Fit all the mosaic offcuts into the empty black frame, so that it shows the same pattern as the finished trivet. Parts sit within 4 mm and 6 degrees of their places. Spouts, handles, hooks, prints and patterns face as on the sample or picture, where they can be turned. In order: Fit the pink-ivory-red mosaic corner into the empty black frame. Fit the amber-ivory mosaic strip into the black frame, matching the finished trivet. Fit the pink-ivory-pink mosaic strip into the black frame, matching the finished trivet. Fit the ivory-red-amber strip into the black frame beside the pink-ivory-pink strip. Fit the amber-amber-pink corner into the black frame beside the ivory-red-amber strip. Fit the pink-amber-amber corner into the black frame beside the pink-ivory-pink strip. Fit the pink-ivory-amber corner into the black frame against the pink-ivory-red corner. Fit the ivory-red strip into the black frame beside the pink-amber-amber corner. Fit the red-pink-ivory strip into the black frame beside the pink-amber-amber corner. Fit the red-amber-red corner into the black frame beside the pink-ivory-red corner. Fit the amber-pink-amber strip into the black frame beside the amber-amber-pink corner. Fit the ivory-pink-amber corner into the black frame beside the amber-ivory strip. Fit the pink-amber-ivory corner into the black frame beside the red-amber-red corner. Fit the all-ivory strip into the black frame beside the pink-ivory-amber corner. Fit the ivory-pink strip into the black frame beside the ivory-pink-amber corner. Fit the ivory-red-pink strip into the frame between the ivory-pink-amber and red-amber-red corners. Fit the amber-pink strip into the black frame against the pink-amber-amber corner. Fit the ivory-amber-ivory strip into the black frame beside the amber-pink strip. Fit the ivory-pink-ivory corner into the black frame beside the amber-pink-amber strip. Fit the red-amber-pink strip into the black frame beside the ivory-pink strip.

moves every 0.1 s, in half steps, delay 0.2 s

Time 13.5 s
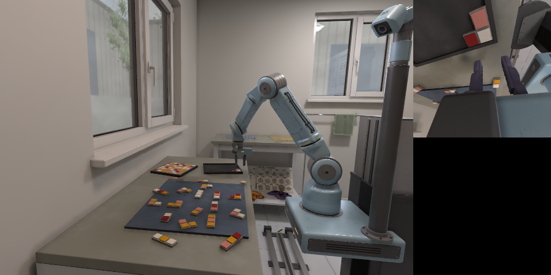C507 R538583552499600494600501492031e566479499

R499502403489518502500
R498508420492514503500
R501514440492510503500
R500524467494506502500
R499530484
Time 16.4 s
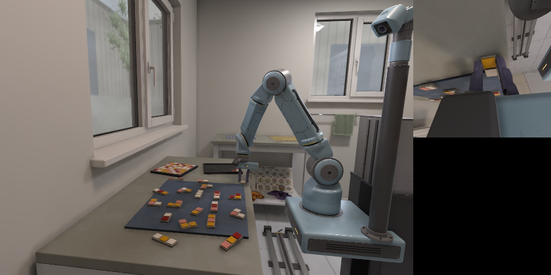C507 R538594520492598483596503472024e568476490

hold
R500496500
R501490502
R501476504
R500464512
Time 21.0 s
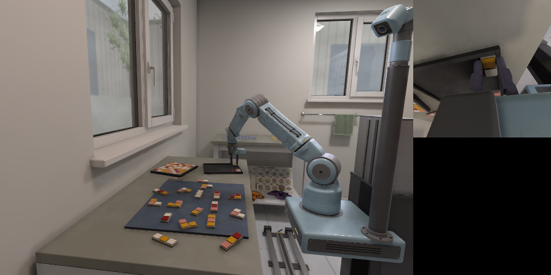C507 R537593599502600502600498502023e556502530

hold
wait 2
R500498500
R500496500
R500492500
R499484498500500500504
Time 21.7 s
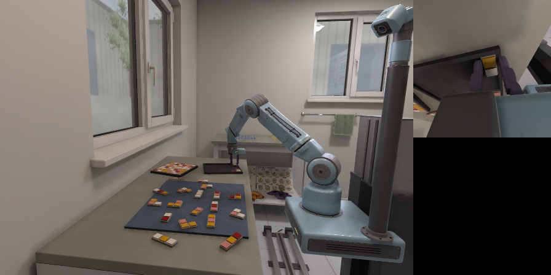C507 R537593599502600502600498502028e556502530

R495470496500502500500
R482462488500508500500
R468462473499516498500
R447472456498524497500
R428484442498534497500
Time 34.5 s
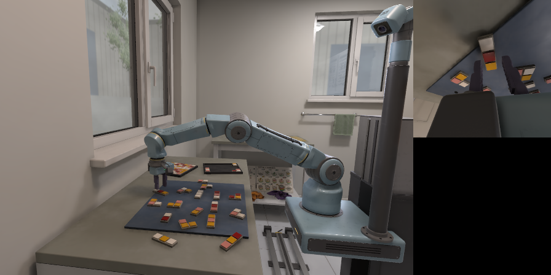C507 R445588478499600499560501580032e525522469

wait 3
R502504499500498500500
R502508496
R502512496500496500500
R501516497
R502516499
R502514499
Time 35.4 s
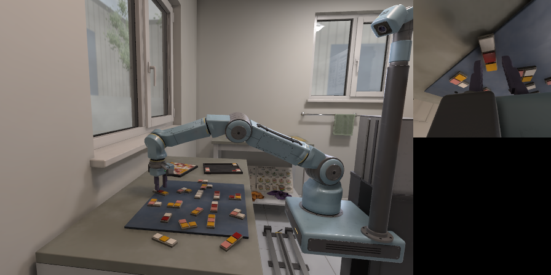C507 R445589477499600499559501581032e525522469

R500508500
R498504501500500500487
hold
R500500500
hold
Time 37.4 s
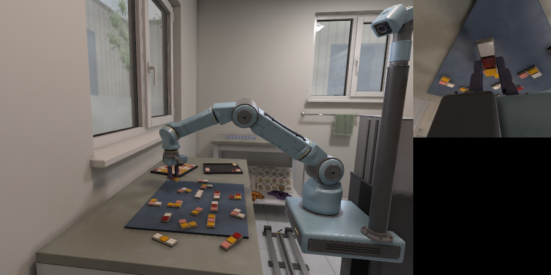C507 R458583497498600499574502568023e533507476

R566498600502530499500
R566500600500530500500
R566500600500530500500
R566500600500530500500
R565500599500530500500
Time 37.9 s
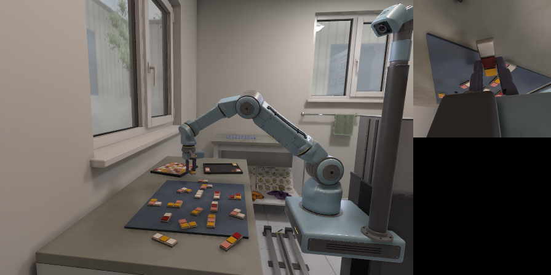C507 R475583525499600499590501544023e539499485

R566498600502530499500
R563500597502530499500
R559502590500528500500
R549504575500522500500
R535508554500516500500
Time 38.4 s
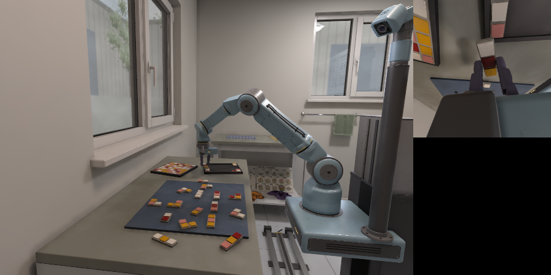C507 R493583553499600500599501517023e543497498

R521518532500510500500
R511526517
R503524505500502500500
R500514500
R499506498
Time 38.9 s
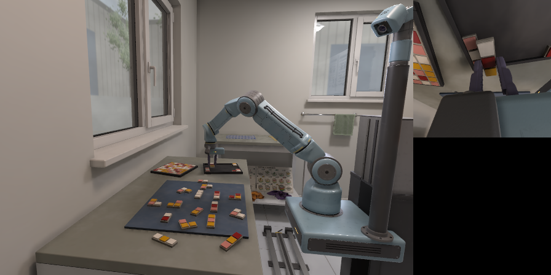C507 R501587566499600500600501503023e544499506

hold
R500500500
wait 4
R500502500500498500500
R500504500
R500506500500498500500
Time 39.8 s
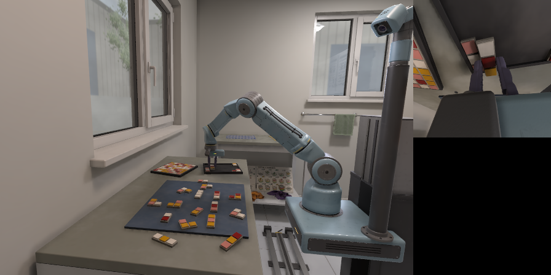C507 R501589566499600500600501503023e544500507

R500508500500498500500
R500512500
R500514500
R498510497
R495502496
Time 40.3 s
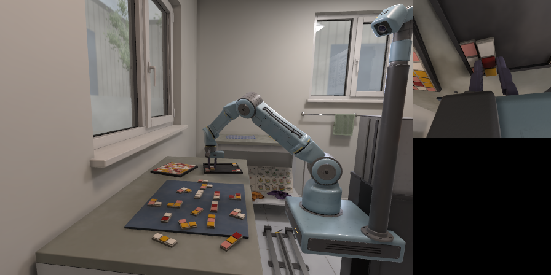C507 R501591566499600500600501505023e543501507

hold
hold
hold
R500500500500500500510
R500500500500500500505
hold
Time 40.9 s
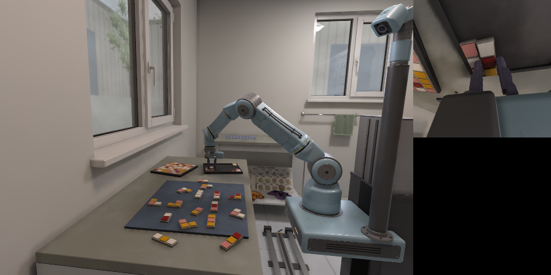C507 R500592566499600500600501505023e543502507

hold
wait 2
R500496500
R500492500
R499484498500500500504
R498472494
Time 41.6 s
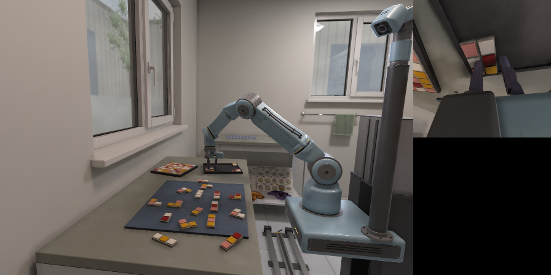C507 R500591566499600500600501504028e543501507

R494464480500498500500
R491466461
R487478437500496500500
R484488413500494500500e504476437
R480496396500494500500
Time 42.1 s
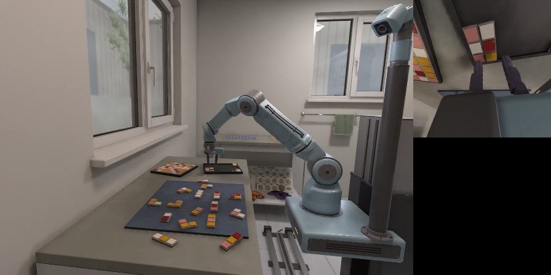C507 R499584561499600500600501505032e545497503

R479500392500494500500
R478500390500494500500
R476500387499494498500
R477500384499494498500
R477500388500494500500
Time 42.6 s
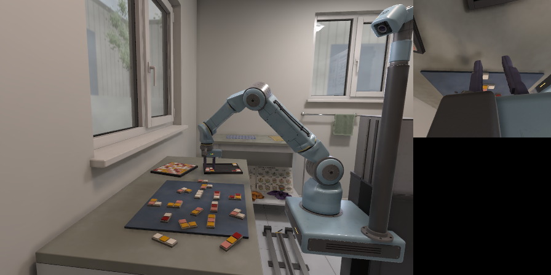C507 R495583534498600500599502511032e547491486

R478500390500494500500
R477500388500494500500
R479500387500494500500
R479500387500494500500
R476500387498494501500
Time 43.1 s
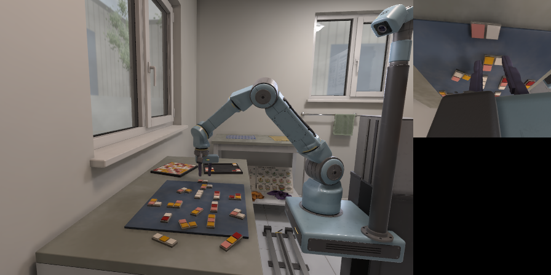C507 R489583503499600500599501516032e550489469

R476500387498494501500
R476500387499494498500e504516440
R478500390499494498500
R478502390500494500500
R477500388500492500500
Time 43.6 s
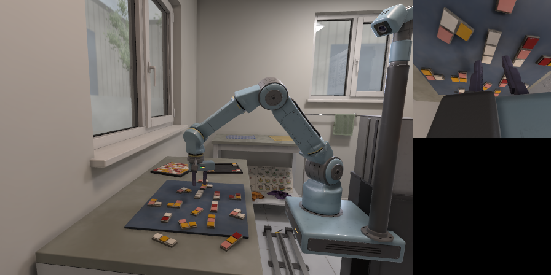C507 R483583472499600499598501522032e552491453

R476500387500492500500
R477500388498494501500
R477500388498494501500
R478502393500494500500
R480502408500496500500
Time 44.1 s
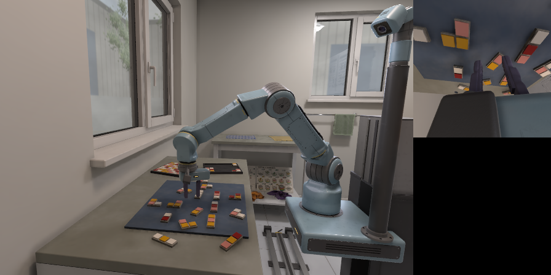C507 R478583441499600499596501528032e552497439

R485502426500496500500
R490510452
R494522476
R498524489
R499516496
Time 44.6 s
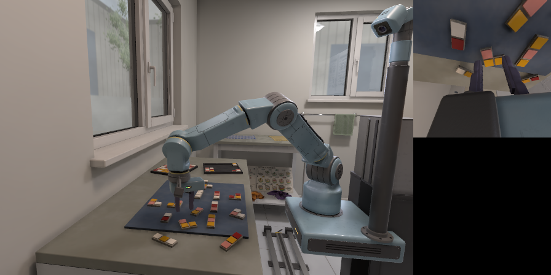C507 R473584418500600499595501532032e550505430

R500510500
hold
hold
hold
hold
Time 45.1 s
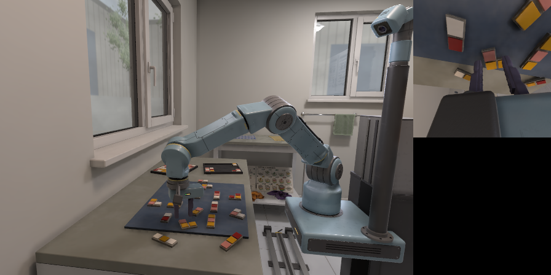C507 R473588417500600499595501532032e549508429

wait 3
R502504499
R502508499501498502500
R501512497
R499516498
R500516500
R500514500
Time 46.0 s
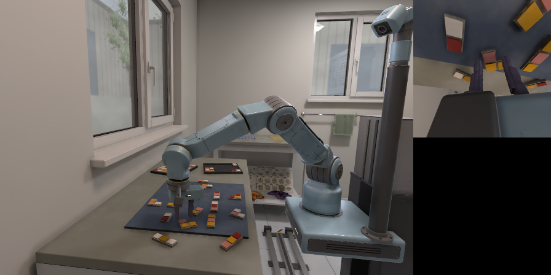C507 R473589417499600499595501532032e549508428

R500508500
R500504500500500500487
hold
R500500500
hold
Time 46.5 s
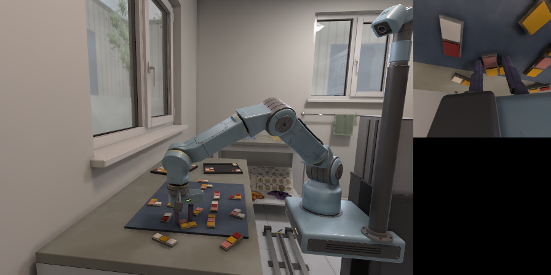C507 R473592417499600499595501532032e548509428

hold
hold
R500500500500500500494
R500496500
R498490501
R501476504
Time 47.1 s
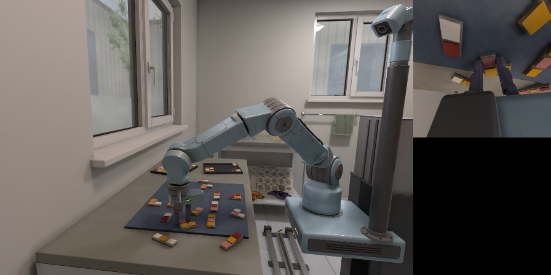C507 R473592417499600499595501532024e548509428

R503466512
R508462531500502500500
R512466552500504500500
R519478576500504500500
R525490596500506500500e513462535
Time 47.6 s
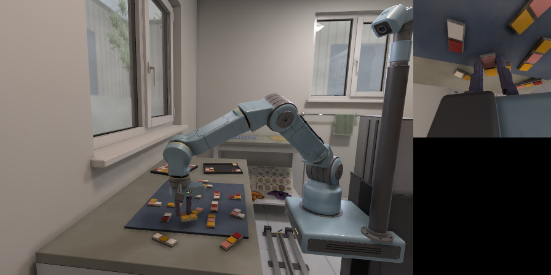C507 R474586420499600500595501532023e550505430

R527498607500506500500
R527498611500506500500
R528500616499506498500
R528500613499506498500
R528500613502508499500
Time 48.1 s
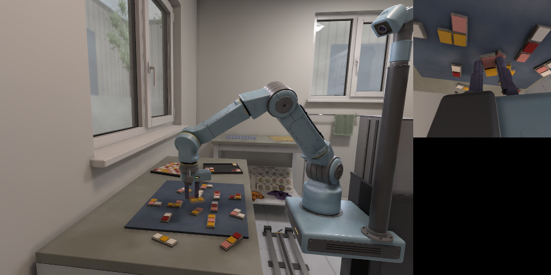C507 R480583446498600499596502527023e553495441

R527500611502508499500
R528500613502506499500
R528500613500506500500
R528498613500506500500
R528500613500506500500
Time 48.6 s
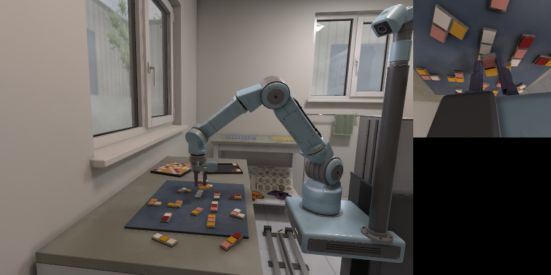C507 R487583477499600500598501521023e553489456

R527500611500508500500
R527500611500508500500e491502552
R527500611500506500500
R527500611502506499500
R528498616502508499500
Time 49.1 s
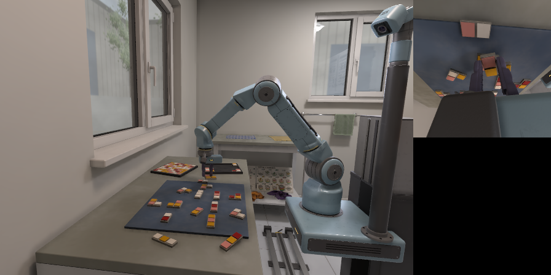C507 R494583508498600499599502515023e552487471

R527500614500508500500
R527500614500506500500
R526500612500506500500
R526500610500506500500
R526502602500506500500
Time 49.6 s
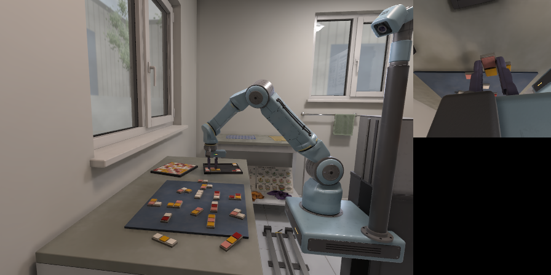C507 R501583539499600500600501509023e549490488

R521504584500506500500
R515508559
R508518538
R505526518
R502524506
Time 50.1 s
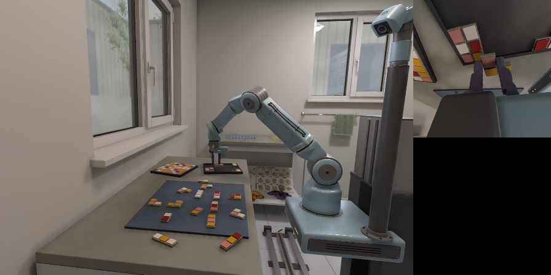C507 R507584564499600500600501504023e548495504

R501514502501502502500
R500508500
R499502498
hold
hold
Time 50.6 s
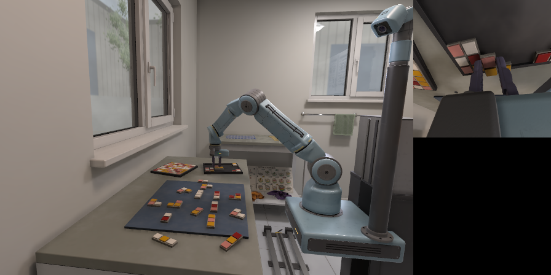C507 R507589567498600500600502503023e546497507

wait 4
R500504500
R502506499502500499500
R503508501
R500512500
R498514501
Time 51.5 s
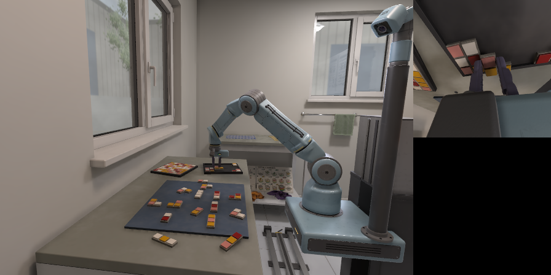C507 R507589567499600500600501503023e546498507

R496510498
R493502497
hold
hold
R500500500
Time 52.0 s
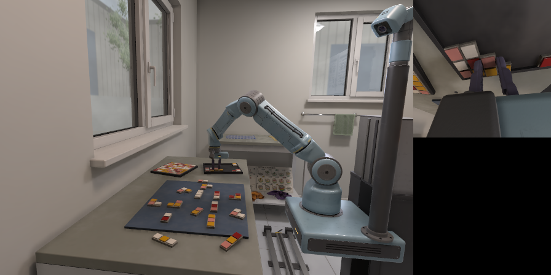C507 R507592566499600501600501503023e545499507

hold
R500500500500502500510
R500500500500502500504
R500500500500500500500
hold
hold
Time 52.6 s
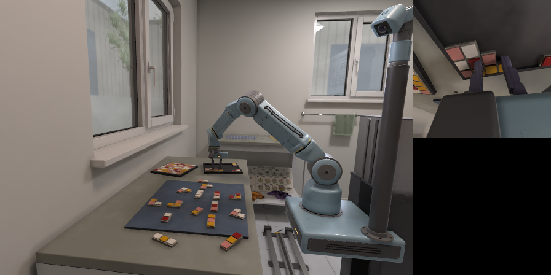C507 R506592566499600501600501502031e545499507

hold
R499498498
R499494498
R500488500500500500504
R498478497500498500500
R495468489500496500500
R489464472500490500500
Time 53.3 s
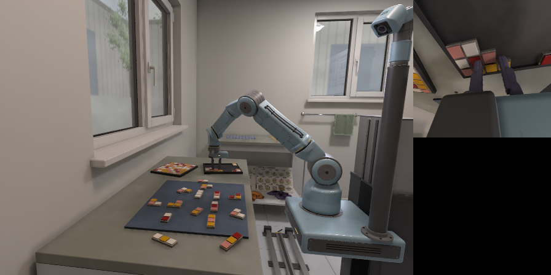C507 R506590566499600501600501502028e545498506

R483470452500484500500
R472482425500476500500
R464494409500468500500
R458500396500464500500e501486442
R459500393500464500500e498490442
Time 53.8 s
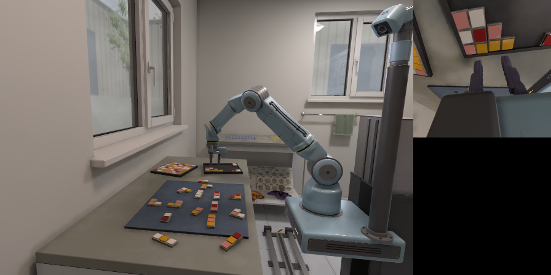C507 R502583556499600501599501514032e548493499

R459500390499464498500
R457500390500462500500
R457500390500462500500
R459500393500462500500
R458500391500464500500
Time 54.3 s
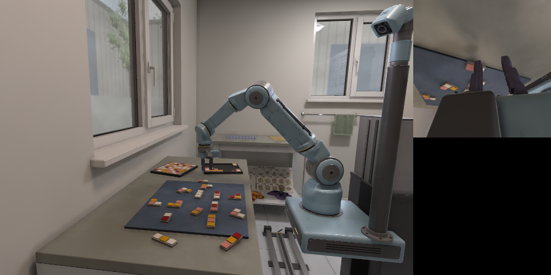C507 R491583526499600500588501547032e548490484

R458500391499464498500
R458500391499462498500
R458500391500462500500
R457500390498464501500
R458500391498464501500
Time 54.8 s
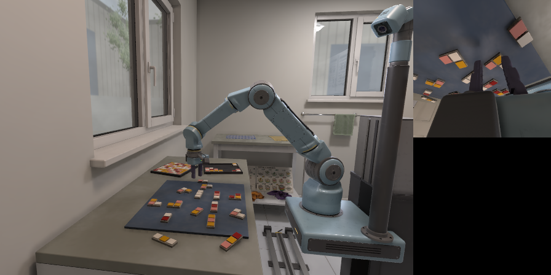C507 R480583496499600500566500575032e547491472

R458500391500462500500
R459500393500464500500
R458502396500464500500
R462502401500466500500
R469504420500474500500
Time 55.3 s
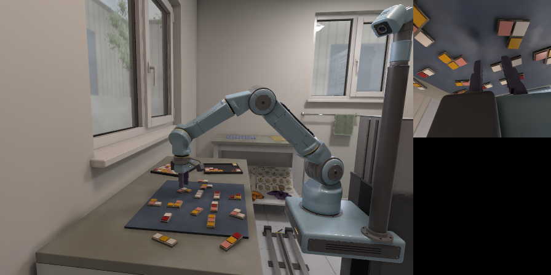C507 R469583466500600500536501593032e543496462

R476506442498480501500
R484518465498488501500
R494526483500494500500
R498524494
R499514498
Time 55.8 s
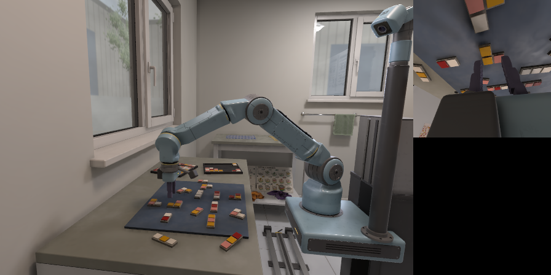C507 R462585447500600499514501599032e538505455

R500506500
hold
hold
hold
hold
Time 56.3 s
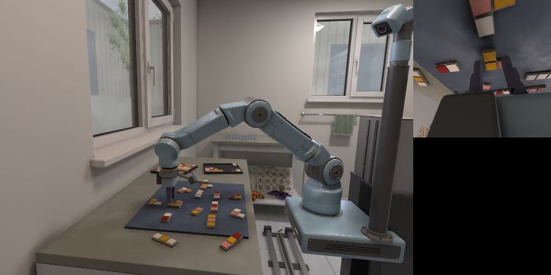C507 R462588446500600500513500599032e537506454

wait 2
R500504500
R500508500
R500512500500502500500
R500514500
R500512500
R500510500
R500508500
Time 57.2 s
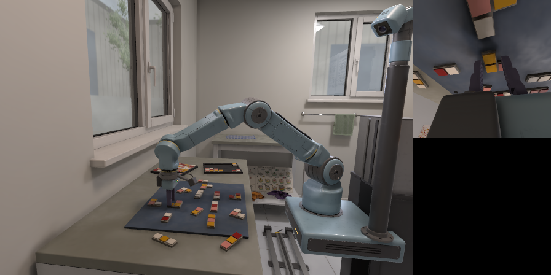C507 R462591446500600500514500599032e537507454

R500504500500500500487
R500502500
hold
hold
hold
